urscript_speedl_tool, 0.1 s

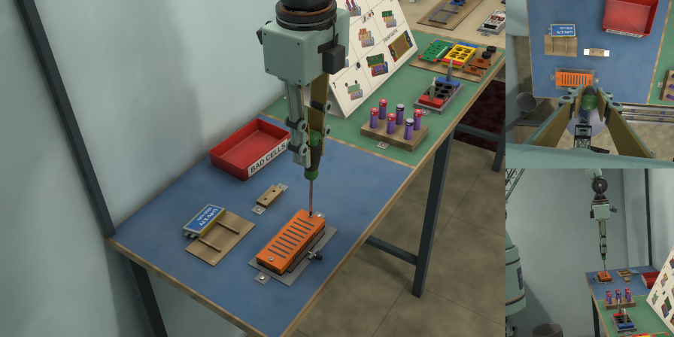R 52 574 750, 0 100 -1, 66 0 75, 31. Base. Camera 771, -5 63 77, 100 8 0

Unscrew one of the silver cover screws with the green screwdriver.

speedl(in_tool([-0.005, -0.006, 0.000, -0.03, 0.02, -1.53]), a=5)
rq_move(255)
set_base([0.000, 0.000, 0.00])
